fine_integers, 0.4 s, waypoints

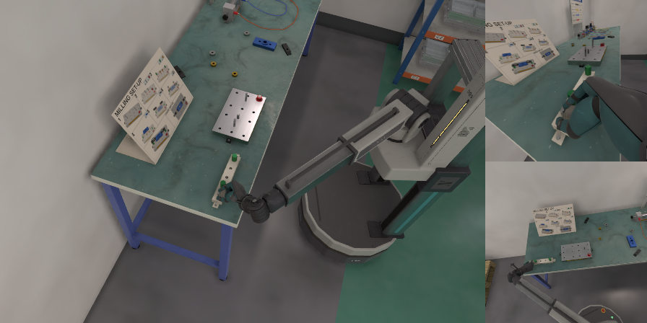R 817 321 48, 73 -12 -68, -17 -99 -1, 6, tips 15 30 122, 15 65 123, 7 36 87, -8 32 78, -18 32 71. Base. Camera 833 1075 1415, -7 -55 -83, -100 1 7
81686,32138,4793,28133,-2429,12350,603,1505,2981,12212,1526,6550,12265,664,3619,8718,-843,3162,7797,-1846,3218,7052,0,0,0

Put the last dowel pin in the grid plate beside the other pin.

81699,32050,4807,28139,-2427,12349,245,1505,3331,12212,1576,6200,12215,664,3623,8729,-844,3107,7689,-1795,3256,7041,-8,4,-1
